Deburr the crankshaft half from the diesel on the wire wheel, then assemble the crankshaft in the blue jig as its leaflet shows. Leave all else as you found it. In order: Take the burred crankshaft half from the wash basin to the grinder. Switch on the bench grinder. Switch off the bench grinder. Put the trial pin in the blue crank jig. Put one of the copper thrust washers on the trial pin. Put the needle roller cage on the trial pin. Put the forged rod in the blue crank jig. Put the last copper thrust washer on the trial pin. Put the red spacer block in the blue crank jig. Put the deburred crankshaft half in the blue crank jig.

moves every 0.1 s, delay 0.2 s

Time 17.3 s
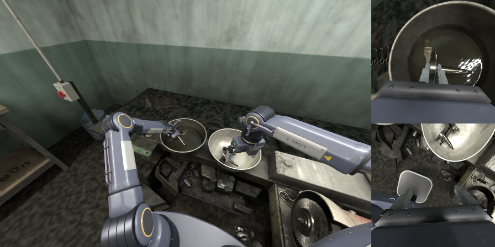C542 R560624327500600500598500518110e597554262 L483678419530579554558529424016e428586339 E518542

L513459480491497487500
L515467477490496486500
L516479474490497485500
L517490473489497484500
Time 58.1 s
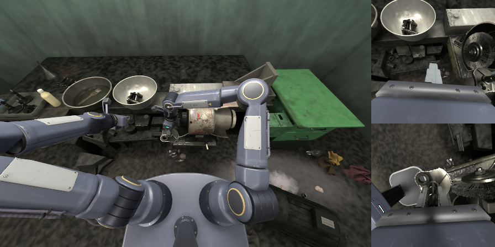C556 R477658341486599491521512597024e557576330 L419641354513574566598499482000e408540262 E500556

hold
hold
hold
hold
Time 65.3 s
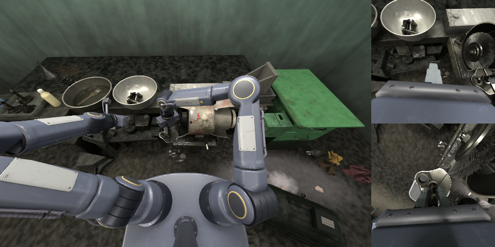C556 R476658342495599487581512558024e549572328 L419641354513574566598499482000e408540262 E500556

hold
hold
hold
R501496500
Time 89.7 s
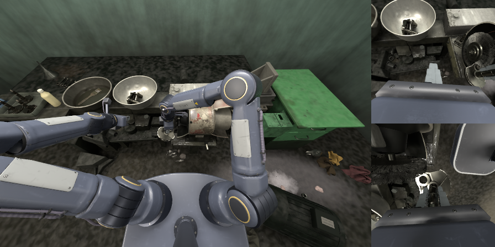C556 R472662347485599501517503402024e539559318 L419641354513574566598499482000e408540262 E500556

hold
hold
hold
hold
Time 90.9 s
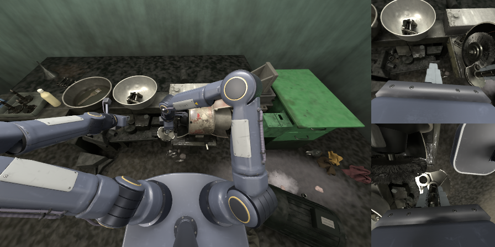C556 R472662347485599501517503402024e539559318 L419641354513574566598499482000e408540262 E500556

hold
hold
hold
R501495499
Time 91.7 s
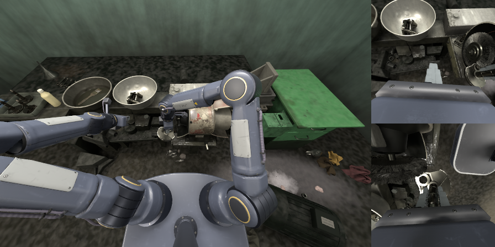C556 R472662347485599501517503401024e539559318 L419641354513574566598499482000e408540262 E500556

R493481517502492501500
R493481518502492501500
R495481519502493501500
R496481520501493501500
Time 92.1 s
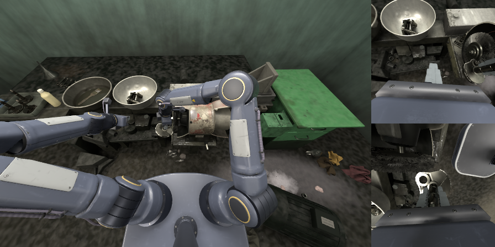C556 R469658352486599501525505403024e538561319 L419641354513574566598499482000e408540262 E500556

R498482521501493501500
R499481523502493501500
R500481523502493501500
R501482524502492501500
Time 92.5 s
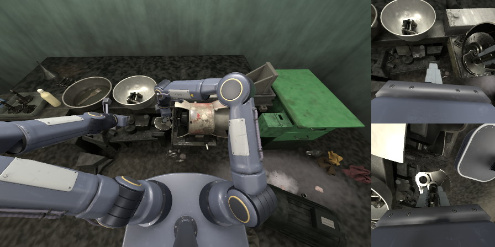C556 R467651361485599501535506407024e538563321 L419641354513574566598499482000e408540262 E500556

R502481526502492501500
R502482525502493501500
R502487516
hold
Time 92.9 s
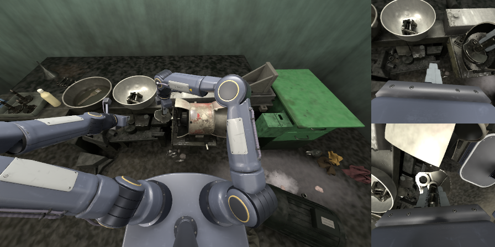C556 R467646370485599502544509411024e537567323 L419641354513574566598499482000e408540262 E500556

hold
L501499498
hold
hold
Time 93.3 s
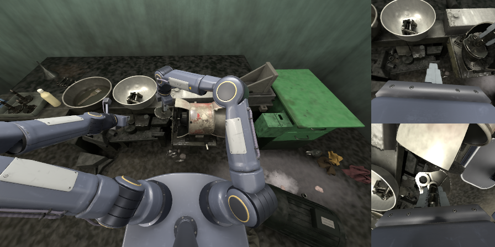C556 R467644374484599503547510412024e536569324 L419641354513574566598499482000e408540262 E500556

hold
hold
hold
hold
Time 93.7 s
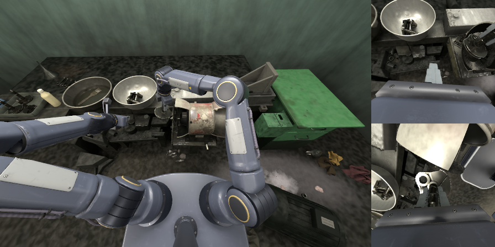C556 R467644374484599503547510412024e536569324 L420641354513574566598499482000e408540262 E500556

hold
hold
hold
hold
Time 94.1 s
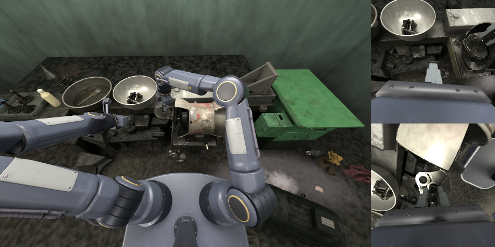C556 R467644374484599503547510412024e536569324 L420641354513574566598499482000e408540262 E500556

hold
hold
hold
hold
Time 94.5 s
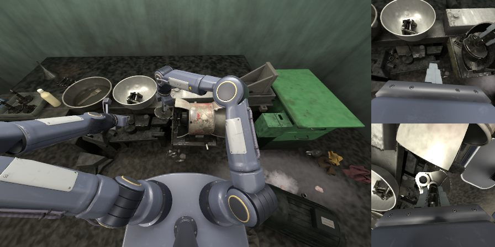C556 R467644374484599503547510412024e536569324 L420641354513574566598499482000e408540262 E500556

hold
hold
hold
hold
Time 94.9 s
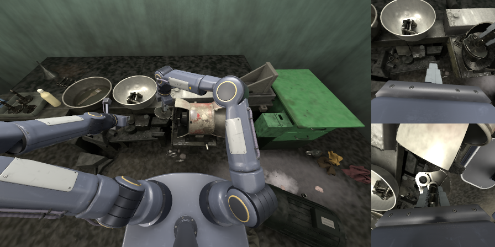C556 R467644374484599503547510412024e536569324 L420641354513574566598499482000e408540262 E500556

hold
hold
hold
hold
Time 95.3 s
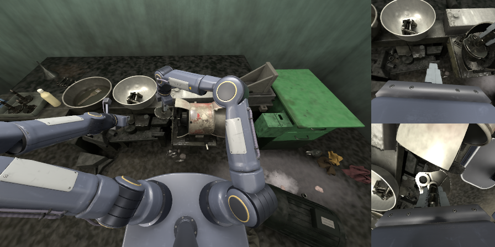C556 R467644374484599503547510412024e536569324 L420641354513574566598499482000e408540262 E500556

hold
hold
hold
hold
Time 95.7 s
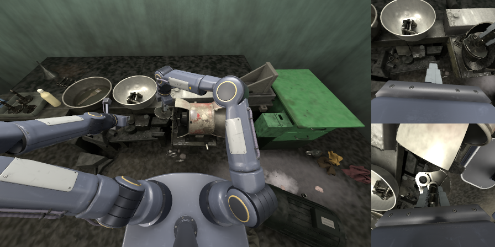C556 R467644374484599503547510412024e536569324 L420641354513574566598499482000e408540262 E500556

hold
hold
hold
hold
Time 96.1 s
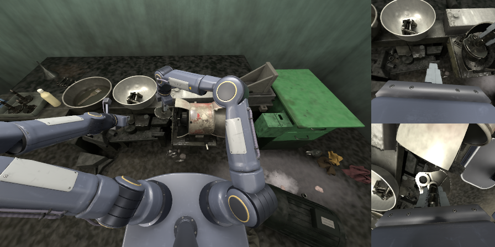C556 R467644374484599503547510412024e536569324 L420641354513574566598499482000e408540262 E500556

hold
hold
hold
hold
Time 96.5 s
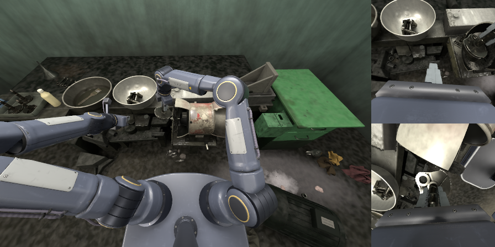C556 R467644374484599503547510412024e536569324 L420641354513574566598499482000e408540262 E500556

hold
hold
R503496499500500500500
R505495499
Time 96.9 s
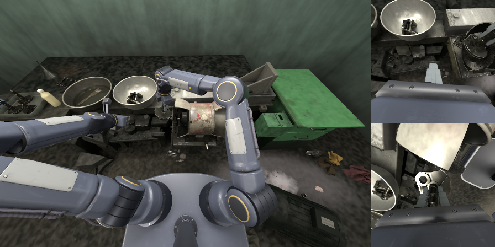C556 R467644374484599503547510412024e536569324 L420641354513574566598499482000e408540262 E500556

R505495499
R504495499
R503496499
hold
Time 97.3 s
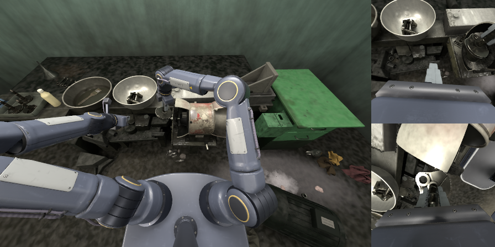C556 R469644374485599503547509412024e537568324 L420641354513574566598499482000e408540262 E500556

hold
hold
hold
hold
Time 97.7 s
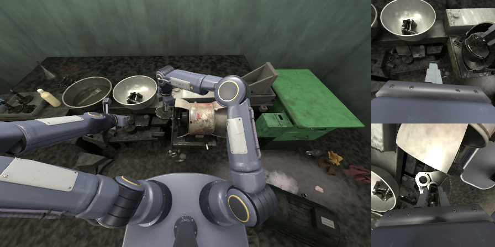C556 R469644374485599503547510412024e538568324 L420641354513574566598499482000e408540262 E500556

hold
R503496499
hold
hold
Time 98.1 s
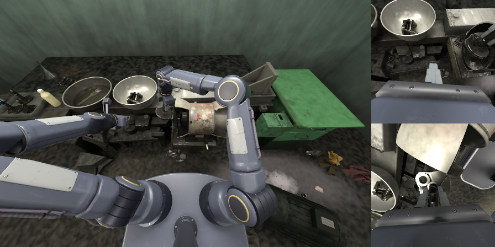C556 R469644374485599503547510412024e538568324 L420641354513574566598499482000e408540262 E500556

R502495500501500499500
hold
hold
hold
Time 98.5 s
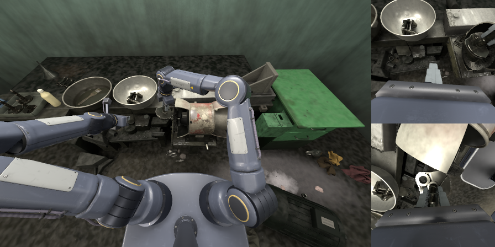C556 R469644374485599503547510412024e538568324 L420641354513574566598499482000e408540262 E500556

hold
R503496499500499500500
R503496499501497500500
R503495499501496500500
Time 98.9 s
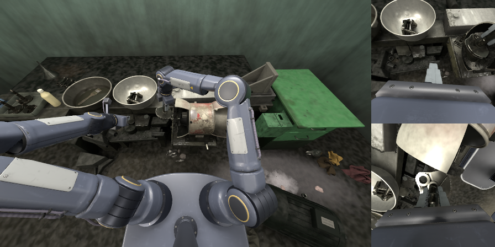C556 R469644374485599503547510412024e538568324 L420641354513574566598499482000e408540262 E500556

R503495500501496499500
R503495500501496499500
R503496500502495499500
R503496499502495500500
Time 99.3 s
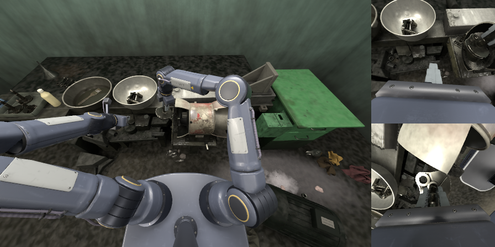C556 R469644374484599503551510414024e538568324 L420641354513574566598499482000e408540262 E500556

R503495500501495500500
R503495500501495499500
R504495500502496499500
R504496499502496499500
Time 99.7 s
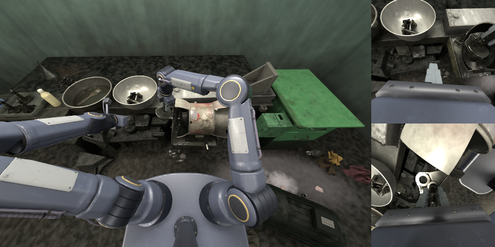C556 R469644374484599503556512418024e539568325 L420641354513574566598499482000e408540262 E500556

R504495500501495500500
R503496500501495500500
R503496500501496500500
R503495500502496499500
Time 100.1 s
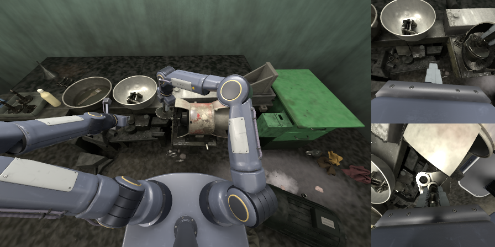C556 R470644374484599504562513423024e539568325 L420641354513574566598499482000e408540262 E500556

R503495500501495499500
R503495500501495499500
R503496499501495499500
R503496499502495500500
